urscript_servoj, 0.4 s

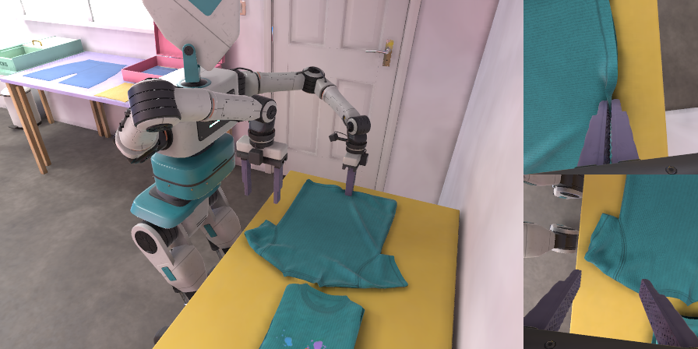R joints 133 27 -117 120 -58 69 -15, 342 -93 188, 0 0 -100, 100 4 0, 80. L joints 86 50 -100 89 -90 75 -138, 503 277 15, 1 -5 -100, -3 100 -5, 4. Torso joints 312. Base. Camera 752 -856 811, -40 74 -54, 88 47 -1
servoj([2.3197, 0.4745, -2.0465, 2.0900, -1.0086, 1.2120, -0.2583]) # right
rq_move(97) # right
servoj([1.5058, 0.8658, -1.7378, 1.5587, -1.5725, 1.3147, -2.4151]) # left
rq_move(248) # left
set_torso([0.312])
set_base([0.000, 0.000, 0.0000])

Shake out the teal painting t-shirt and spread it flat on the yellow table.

servoj([1.5089, 0.8821, -1.7359, 1.5601, -1.5710, 1.3202, -2.4297]) # left
rq_move(250) # left
set_base([0.000, 0.000, 0.0001])
